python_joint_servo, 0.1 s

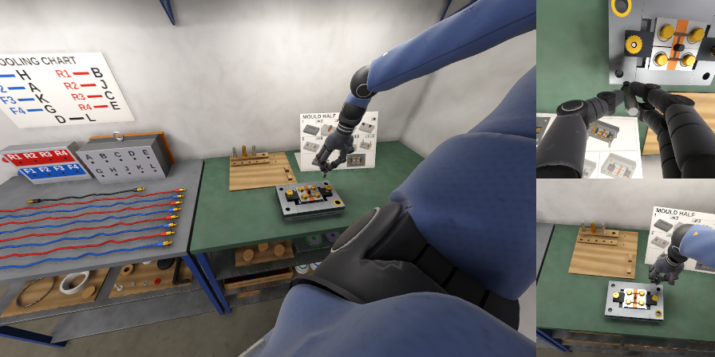R joints 17 131 -45 126 -42 20 57, 393 -698 133, 12 6 -99, 56 82 11, 2, tips 0 -12 176, 15 14 178, -15 11 176. Torso joints 664. Base. Head -44 40. Camera 113 -67 609, 55 -52 -65, -69 -72 0
arm.servo_j([0.305, 2.291, -0.787, 2.196, -0.732, 0.347, 1.000])
arm.gripper.move(0.002)
arm.move_thumb(0.000, -0.012, 0.176)
arm.move_index(0.015, 0.014, 0.178)
arm.move_middle(-0.015, 0.011, 0.176)
torso.move(0.664)
base.move(0.000, 0.000, 0.000)
head.move(-0.761, 0.699)

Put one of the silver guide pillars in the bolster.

arm.servo_j([0.343, 2.268, -0.837, 2.208, -0.749, 0.315, 0.975])
arm.gripper.move(0.000)
arm.move_thumb(0.000, 0.000, 0.170)
arm.move_index(0.015, 0.001, 0.173)
arm.move_middle(-0.015, 0.004, 0.173)
head.move(-0.760, 0.699)
